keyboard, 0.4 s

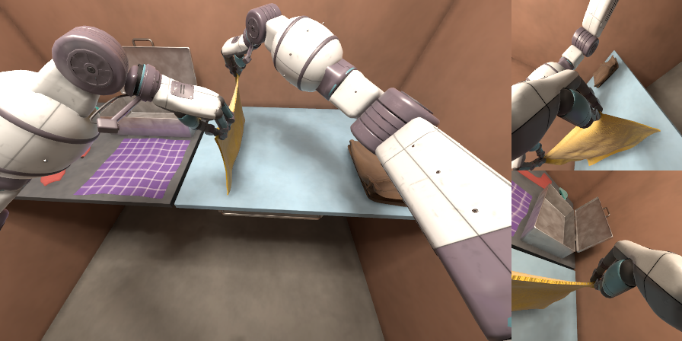R -77 275 798, 4 88 48, -85 -22 47, 0, tips 17 58 150, 31 65 154, 5 64 153. L -101 279 378, 18 91 38, -98 19 -1, 0, tips 18 -55 151, 29 -66 154, 6 -66 154. Base. Head 3 49. Camera 1406, 0 75 66, 100 0 0

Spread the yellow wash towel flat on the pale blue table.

R> d44 f21 s2 i1 q1 j1 L> d40 f21 s3 k1 e1 j2
